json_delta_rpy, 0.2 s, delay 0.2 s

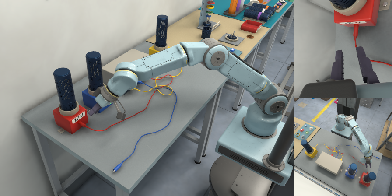R 559 596 114, 43 52 -74, 26 -85 -45, 25. Camera -22 1079 773, 45 -64 -63, -81 -59 3

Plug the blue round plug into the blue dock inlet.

{"arm": {"position": {"x": -19.2, "y": 5.6, "z": 5.0}, "rotation": {"roll": -2.4, "pitch": -2.1, "yaw": 7.6}}}
